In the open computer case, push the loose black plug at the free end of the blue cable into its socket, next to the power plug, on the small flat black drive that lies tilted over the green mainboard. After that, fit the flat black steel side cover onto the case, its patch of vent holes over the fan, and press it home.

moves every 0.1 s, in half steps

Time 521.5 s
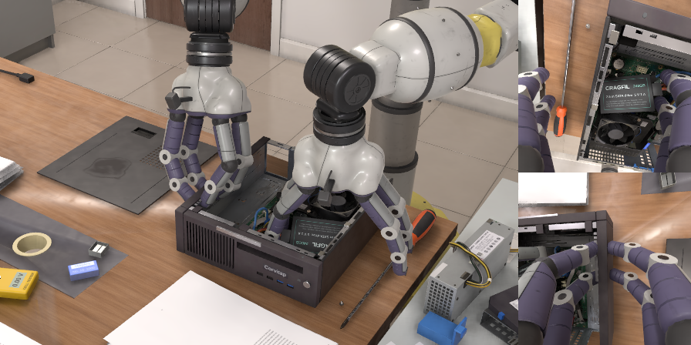C534 R478713554499593463416519551010t529480734i529516732m471520733r471493732e488639703 L538721528508600505405506532202t529615735i529385734m471384735r471616735e625637596

L494502502
L497502503t501501499
L495502504501500502500
L495502504
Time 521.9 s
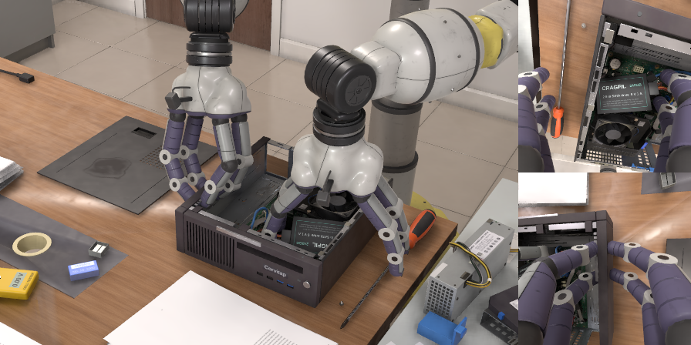C534 R478713554499593463416519551010t529480734i529516732m471520733r471493732e488639703 L537721528506600506405504531202t530616734i529385734m471384735r471615735e626637595

L495502504501500502500
L495502504
L495502504500500503500t500499501
L495502504
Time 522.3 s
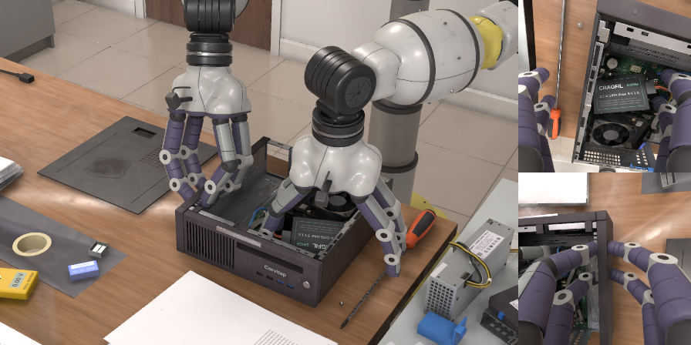C534 R478713554499593463416519551010t529480734i529516732m471520733r471493732e488639703 L536722529504600506405502532202t530616734i529385734m471384735r471614735e626638595

hold
hold
Lr500502499
hold
Lr500503499
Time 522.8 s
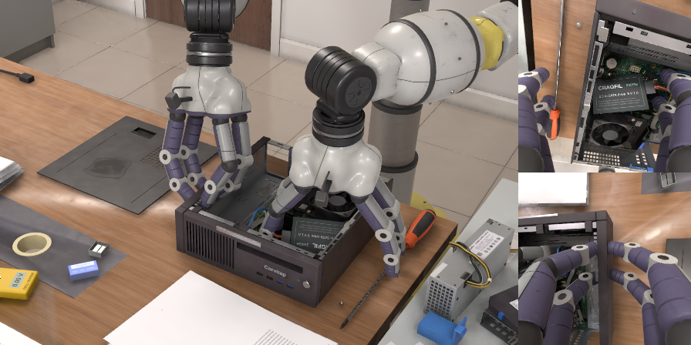C534 R478713554499593463416519551010t529480734i529516732m471520733r471493732e488639703 L535722529504600506405502531202t530615735i529385734m471384735r471614735e626638595

Lr500503499
L500500503
L501498504t499501500r500503499
hold
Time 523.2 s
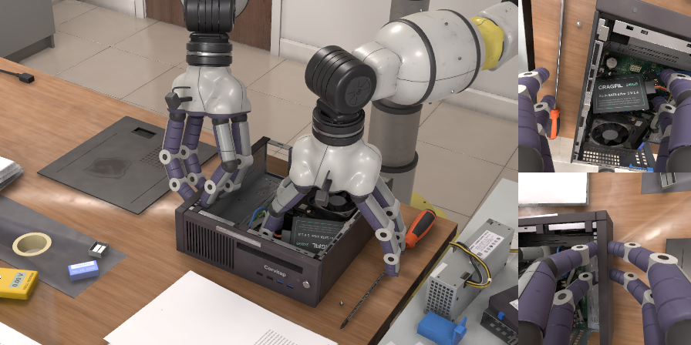C534 R478713554499593463416519551010t529480734i529516732m471520733r471493732e488639703 L535722529504600506405502531202t529616735i529385734m471384735r471614735e627638595

L503500503r500504498
L503500503t500499500
L504500505
hold
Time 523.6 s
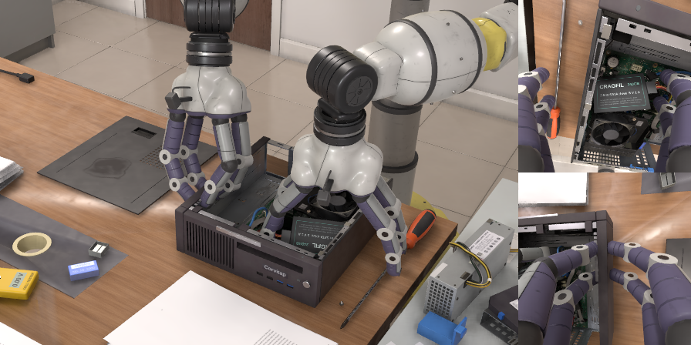C534 R478713554499593463416519551010t529480734i529516732m471520733r471493732e488639703 L536722530504600506405502530202t529615735i529385734m471384735r471616734e628639595

L501498504
hold
Lr500502500
hold
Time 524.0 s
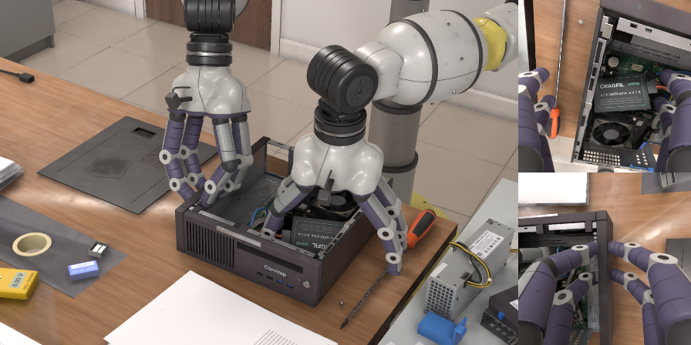C534 R478713554499593463416519551010t529480734i529516732m471520733r471493732e488639703 L536722530504600506405502530202t529615735i529385734m471384735r471616734e628639595

hold
hold
L499498506
L501498507
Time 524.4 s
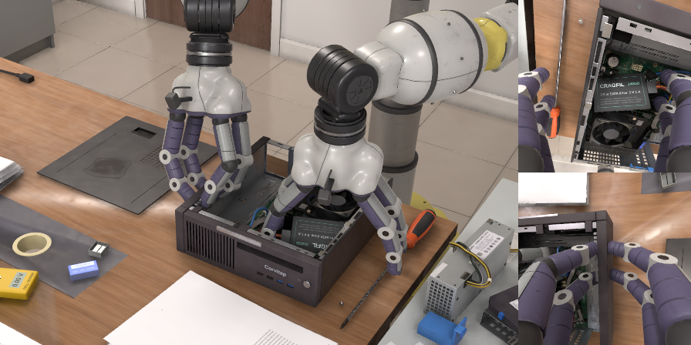C534 R478713554499593463416519551010t529480734i529516732m471520733r471493732e488639703 L536722530504600506405502530202t529615735i529385734m471384735r471616735e629639595

Lr500501499
L502500506
Ri500462479m500462480r500533481
hold
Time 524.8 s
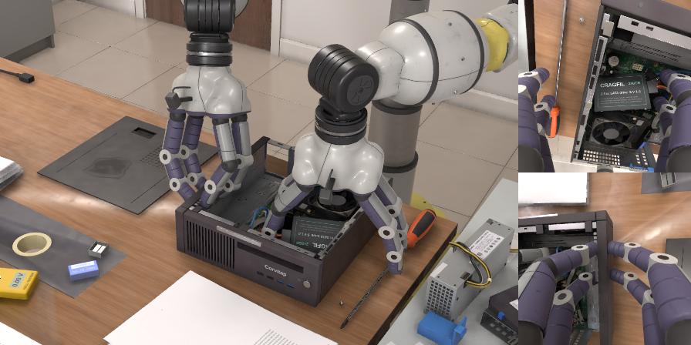C534 R478713554499593463416519551010t529480734i529516732m471520733r471493732e488639703 L537722530504600506404502530202t529615735i529385734m471384735r471616734e630639594

L501498504r500501500
hold
hold
hold
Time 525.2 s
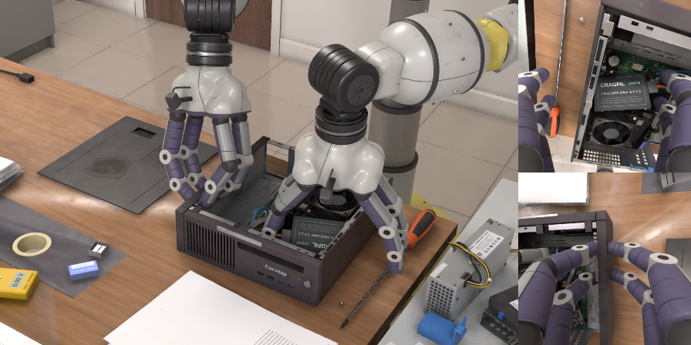C534 R478713554499593463416519551010t529480734i529516732m471520733r471493732e488639703 L537722531504600506404502529202t529615735i529385734m471384735r471616734e630639594

L501498502
L500498500
L499496498r500500501
L499496498
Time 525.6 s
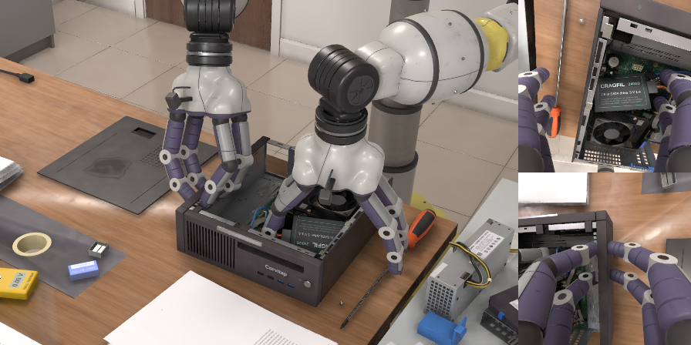C534 R478713554499593463416519551010t529480734i529516732m471520733r471493732e488639703 L537722530504600506405502530202t529615735i529385734m471384735r471616735e629639594

L500496497
L500498497r500500499
L500498497
L500498497
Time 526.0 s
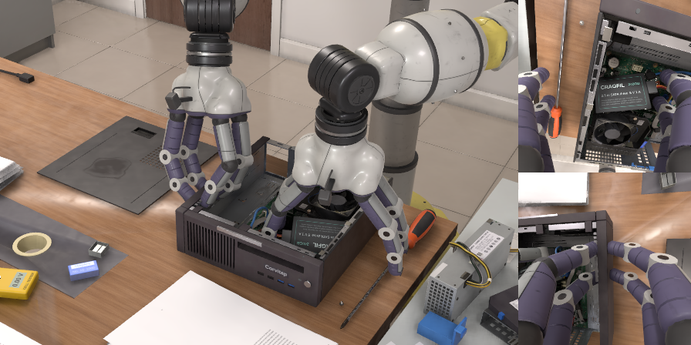C534 R478713554499593463416519551010t529480734i529516732m471520733r471493732e488639703 L537721529504600506405502531202t529615735i529385734m471384735r471615735e628638595

L500498497500502500500
L500498497
L499498496
L501498494
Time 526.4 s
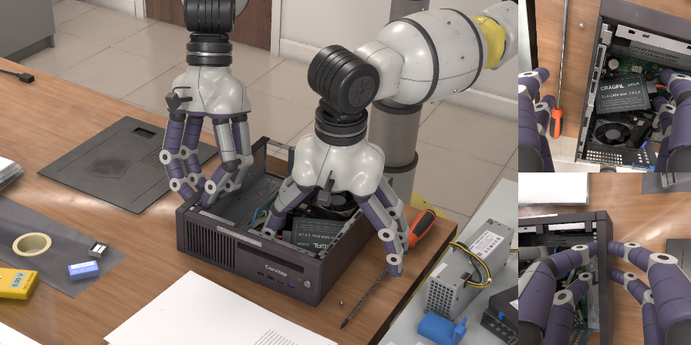C534 R478713554499593463416519551010t529480734i529516732m471520733r471493732e488639703 L536721528504600506405502532202t529615735i529385734m471384735r471615734e627638595

hold
hold
hold
hold
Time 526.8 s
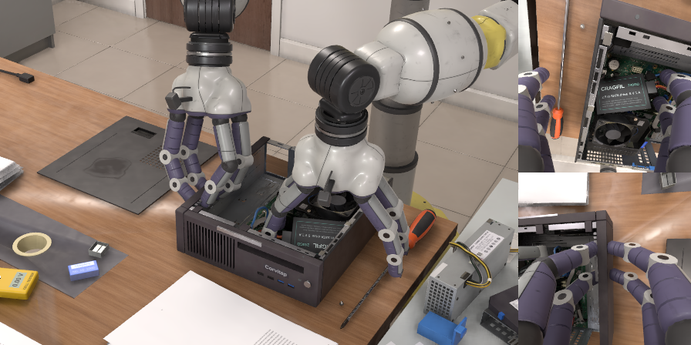C534 R478713554499593463416519551010t529480734i529516732m471520733r471493732e488639703 L537721528504600506405502532202t529615735i529385734m471384735r471615734e627638595

L501500502
L501502502
hold
L501502502
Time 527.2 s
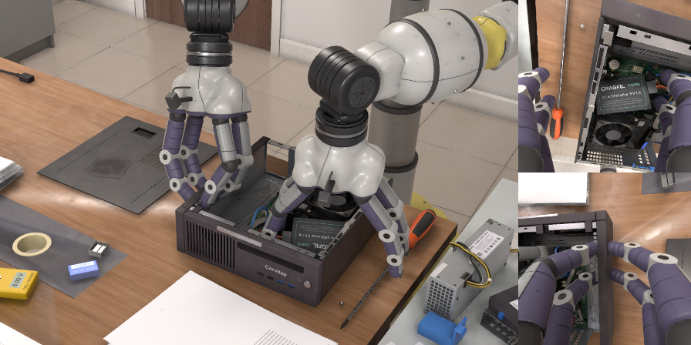C534 R478713554499593463416519551010t529480734i529516732m471520733r471493732e488639703 L537721528504600506405502532202t529615735i529385734m471384735r471615734e627638595

hold
L503500500
hold
hold
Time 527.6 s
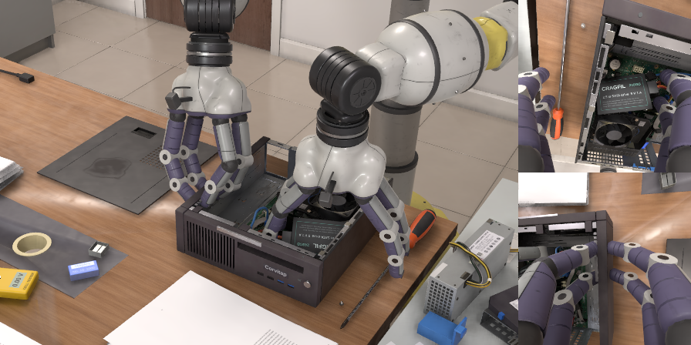C534 R478713554499593463416519551010t529480734i529516732m471520733r471493732e488639703 L537722528504600506405502532202t529615735i529385734m471384735r471616734e628638595

L501500502
L503500500
Lr500500501
hold
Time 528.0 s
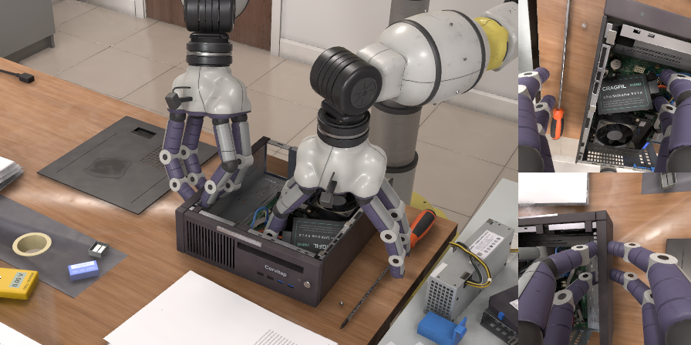C534 R478713554499593463416519551010t529480734i529516732m471520733r471493732e488639703 L537722528504600506405502532202t529615735i529385734m471384735r471616734e628638595

Lr500499501
hold
Lr500498500
hold
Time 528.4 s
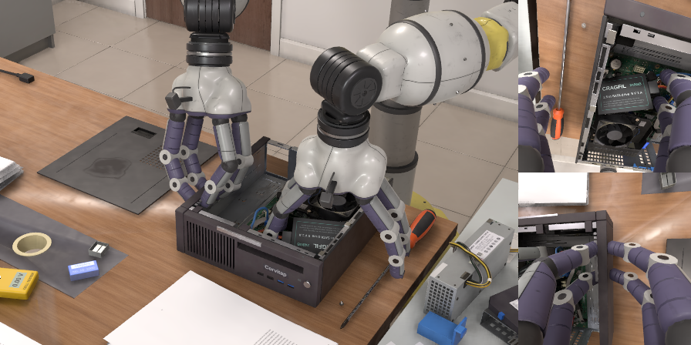C534 R478713554499593463416519551010t529480734i529516732m471520733r471493732e488639703 L537722528504600506405502532202t529615735i529385734m471384735r471615735e628638595

hold
Lr500501500
hold
hold
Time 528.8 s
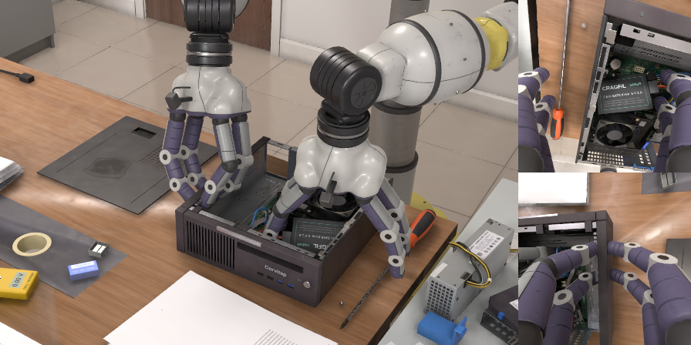C534 R478713554499593463416519551010t529480734i529516732m471520733r471493732e488639703 L537722528504600506405502532202t529615735i529385734m471384735r471616735e628638595

hold
Lt501501500
hold
hold
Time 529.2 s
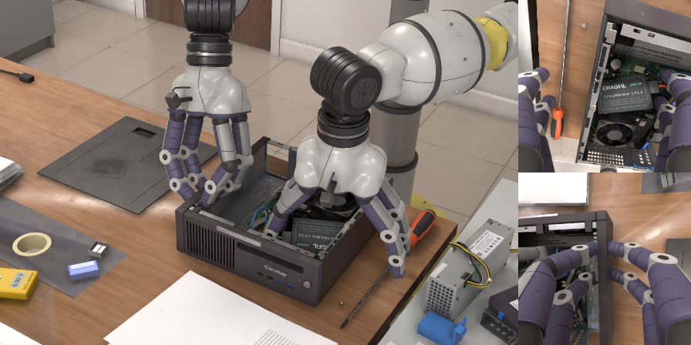C534 R478713554499593463416519551010t529480734i529516732m471520733r471493732e488639703 L537722528504600506405502532202t530616735i529385734m471384735r471616735e628638595

Rt501530486i500462478r500532482 L501498502
L501496502500498500500
L501496502
L500496503500498500500t500499500
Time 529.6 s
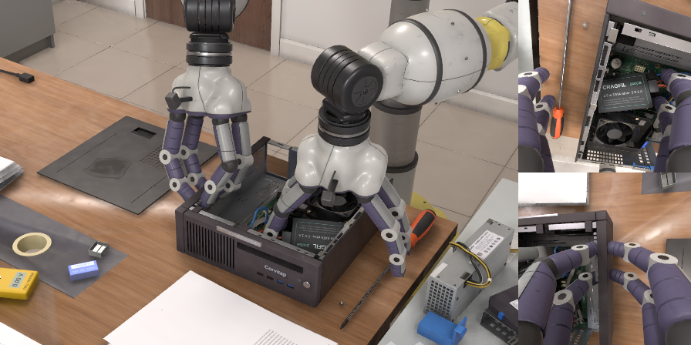C534 R478713554499593463416519551010t529480734i529516732m471520732r471493732e488639703 L537721528504600506405502531202t530616735i529385734m471384735r471616735e629638594

R500494500 L501496504500496500500
L502494509500492500500
L502494512500492500500
L501494510500492500500
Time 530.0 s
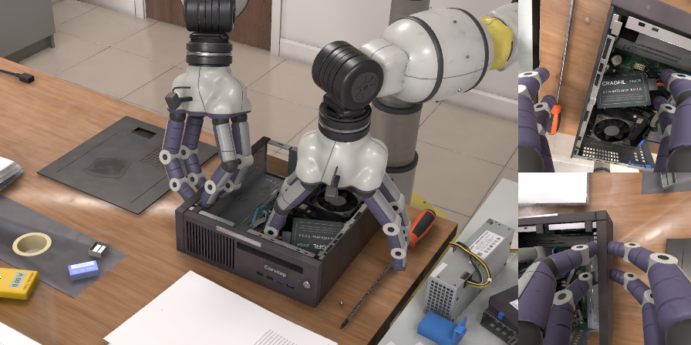C534 R478713554499593463416519551010t529480734i529516732m471520732r471493732e488639703 L538720530503600506403502526202t530615735i529385734m471384735r471615735e631638594

L501496510503492500500
L501498510503494500500
L501500510501494502500
L499500511501494502500
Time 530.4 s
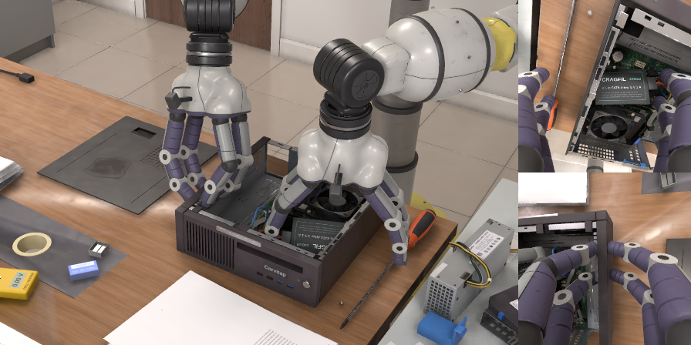C534 R478713554499593463416519551010t529480734i529516732m471520732r471493732e488639703 L538720532503600506402501520202t530615735i529385734m471384735r471615735e633639593

L501500510501496502500r500500499
L499500511501496502500
L499500511501496502500r500501499
L501500510501496502500r500502499
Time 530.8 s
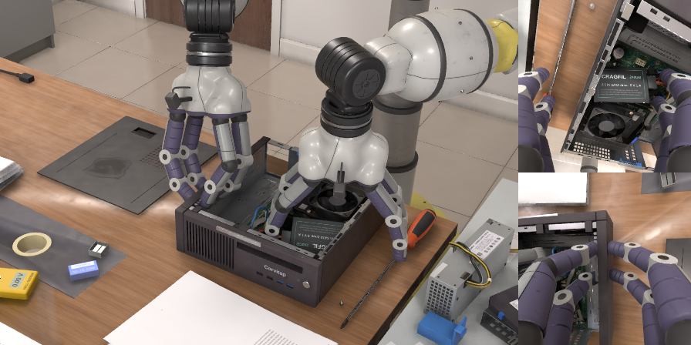C534 R478713554499593463416519551010t529480734i529516732m471520732r471493732e488639703 L538720534502600507401500515202t530615735i529385734m471384735r471613735e635640592

L499498508r500503499
Lr500504499
L498500504
Lr500504499
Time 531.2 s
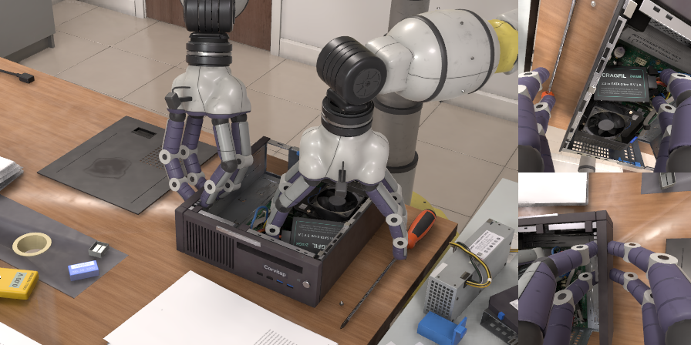C534 R478713554499593463416519551010t529480734i529516732m471520732r471493732e488639703 L538720535501600507401500514202t530615735i529385734m471384735r471613735e636641592

Lr500505499
Lr500505498
L495500504
L493502504r500505498
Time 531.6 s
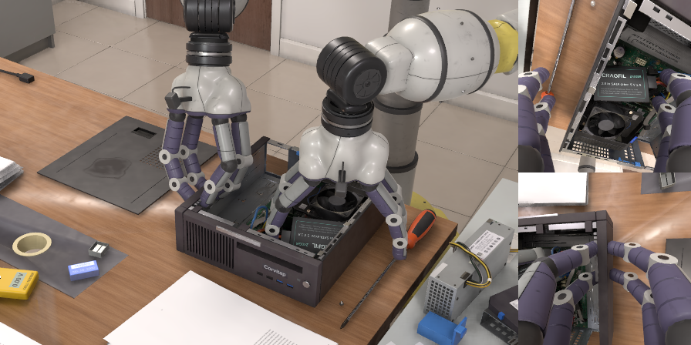C534 R478713554499593463416519551010t529480734i529516732m471520732r471493732e488639703 L537720535501600507401500514202t530615735i529385734m471384735r471613735e636641592

L493502504r500506498
L495502504500502500500
L495504504r500508497
Lr500509497
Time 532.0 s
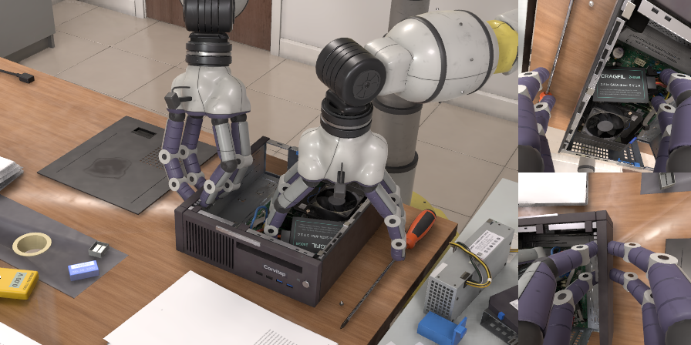C534 R478713554499593463416519551010t529480734i529516732m471520732r471493732e488639703 L537721534501600507401500514202t530615735i529385734m471384735r471612736e636641592

L495506504
Lr500510496
L498506504r500511496
L498506504
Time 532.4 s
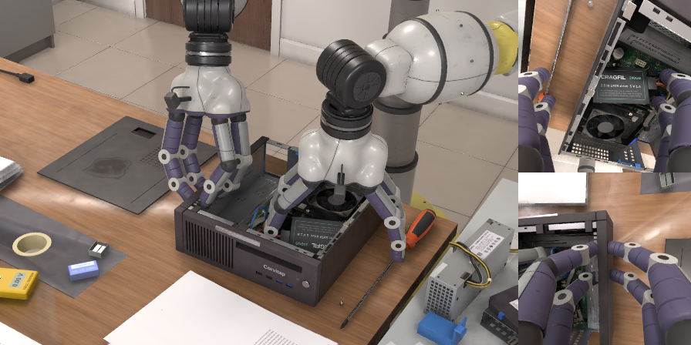C534 R478713554499593463416519551010t529481734i529516732m471520732r471493732e488639703 L537721534500600507401499514202t530615735i529385734m471384735r471614735e636641592

L497506503
Lr500510496
L495504504
Lr500510496
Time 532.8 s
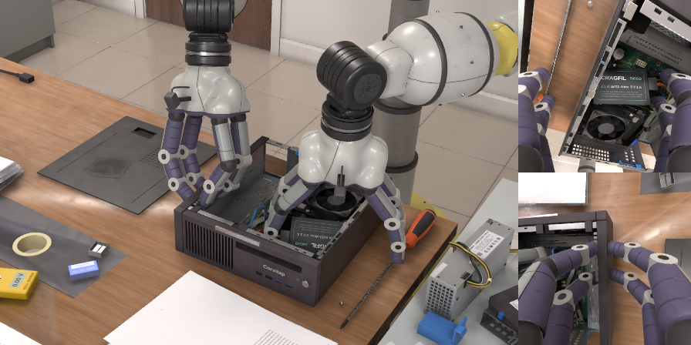C534 R477713554499593463416519551010t529481734i529516732m471520733r471493732e488639703 L537722534500600508401499515202t530615735i529385734m471384735r471614735e636641592

hold
Lt499500500r500511496
L496502501499504498500r500511495
L497500497499508498500
